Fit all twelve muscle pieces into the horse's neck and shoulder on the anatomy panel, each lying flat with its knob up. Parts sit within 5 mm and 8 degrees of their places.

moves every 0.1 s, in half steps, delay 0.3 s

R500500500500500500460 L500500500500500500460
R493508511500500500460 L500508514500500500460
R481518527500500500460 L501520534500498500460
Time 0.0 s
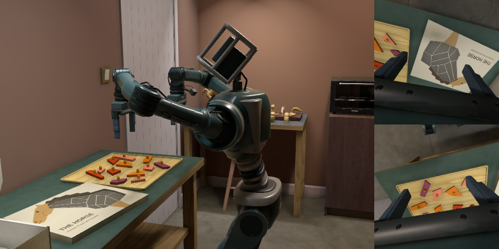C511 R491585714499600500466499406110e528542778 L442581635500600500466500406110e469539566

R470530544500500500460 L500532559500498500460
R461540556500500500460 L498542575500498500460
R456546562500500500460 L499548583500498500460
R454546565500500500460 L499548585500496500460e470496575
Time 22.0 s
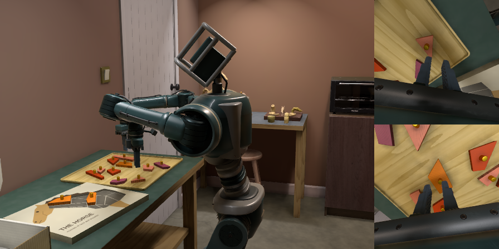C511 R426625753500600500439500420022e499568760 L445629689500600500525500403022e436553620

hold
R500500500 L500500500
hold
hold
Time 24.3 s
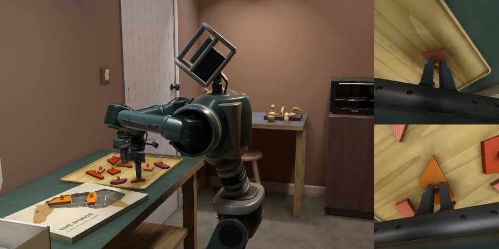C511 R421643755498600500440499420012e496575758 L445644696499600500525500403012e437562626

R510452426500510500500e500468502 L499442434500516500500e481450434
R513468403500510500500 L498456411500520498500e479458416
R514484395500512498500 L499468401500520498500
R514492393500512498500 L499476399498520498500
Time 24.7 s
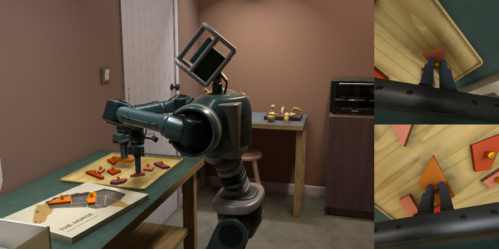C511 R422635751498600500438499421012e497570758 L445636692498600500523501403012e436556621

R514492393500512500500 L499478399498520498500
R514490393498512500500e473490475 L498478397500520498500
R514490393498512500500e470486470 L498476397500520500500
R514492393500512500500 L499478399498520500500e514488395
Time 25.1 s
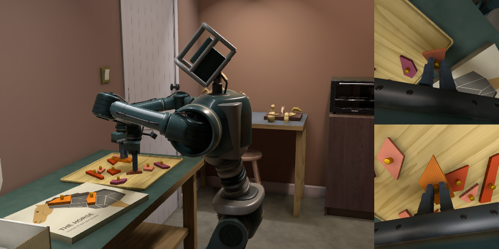C511 R425630729499600501432500427012e494567757 L445627672499600501508501400012e432548601

R514492393500512500500 L499478399498520498500e520492394
R514488395498510500500 L499476399498520498500e528494389
R516492395498510500500 L498478397498520498500e538504388
R514492395500512500500 L499478399500520500500
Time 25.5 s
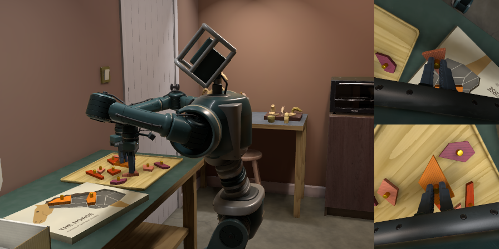C511 R428629706499600501425499433012e488565750 L444623650499600501492501400012e433546578

R512490393500512500500 L499478399500520500500
R512490393500512500500 L497478400498520500500
R515492397498512500500 L497476404498520498500
R513494416498510500500 L497480420498516498500
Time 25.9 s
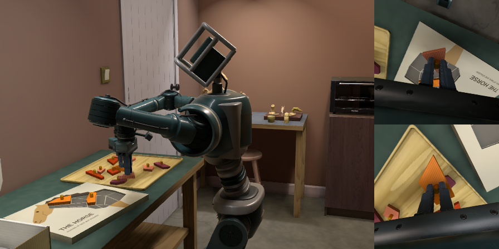C511 R431626682499600500420499440012e479563739 L444617628500600501477501403012e441546553

R508494438500506500500 L498486440498512500500
R504496467 L498492468
R501498490 L499498490
hold
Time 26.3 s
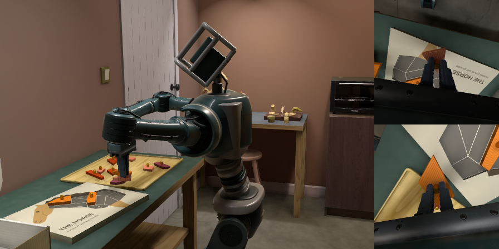C511 R433625663499600500416499446012e472563725 L443613609500600501465501406012e455554533

hold
hold
B500505500
B500513500
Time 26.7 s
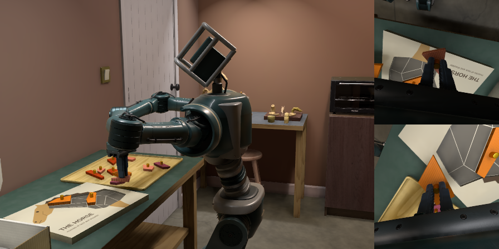C511 R434624657499600500415499448012e471563721 L443612603500600500462500408012e459556529

B500521500
B499526501
B499527501
B499523501
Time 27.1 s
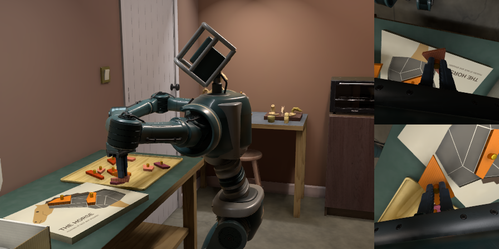C511 R433624655499600500415499448012e470563719 L442611601500600499462499408012e458556527

B500515500
hold
hold
hold
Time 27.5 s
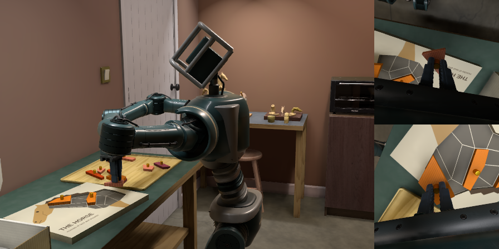C511 R430624644499600500415499448012e467563709 L439612591500600500462500408012e455556516

hold
hold
hold
hold
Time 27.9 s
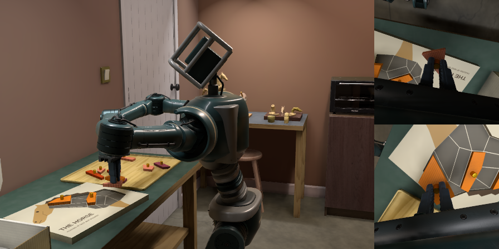C511 R429624642499600500415499448012e466563707 L438612589500600500462500408012e454556515

R500514500
R500530500
R498534500
R498530498
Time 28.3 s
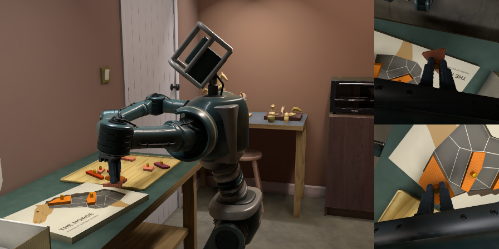C511 R429625642499600500415499448012e466563707 L438612589500600500462500408012e454556515

R500520498
R500510500
hold
hold
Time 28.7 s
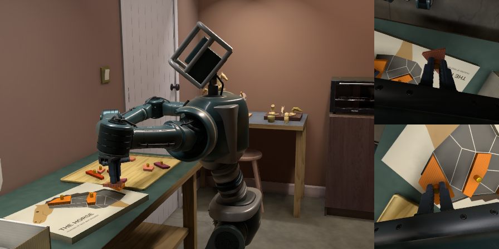C511 R429631642499600500415499448012e466567707 L438612589500600500462500408012e454556515

R500500500
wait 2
R500512500498502500500
R500524500
R500528500
R500526498
